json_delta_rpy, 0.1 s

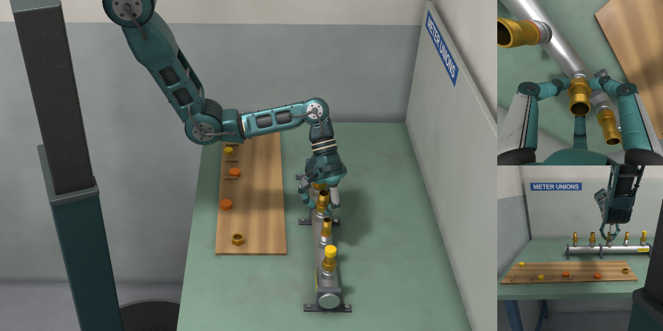R 459 -214 928, 0 1 -100, -3 100 1, 34, tips 0 -26 151, 21 12 151, -22 13 151. Base. Camera -158 -1288 1960, 29 75 -60, 93 -36 0

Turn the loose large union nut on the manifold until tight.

{"arm": {"position": {"x": 0.2, "y": 0.2, "z": 0.8}, "rotation": {"roll": -0.1, "pitch": 0.5, "yaw": -1.5}, "grip": 0.13, "thumb": {"thumb_x": 0.0, "thumb_y": -2.8, "thumb_z": 0.9}, "index": {"index_x": 4.1, "index_y": 2.9, "index_z": 1.8}, "middle": {"middle_x": -4.5, "middle_y": 2.6, "middle_z": 1.5}}}
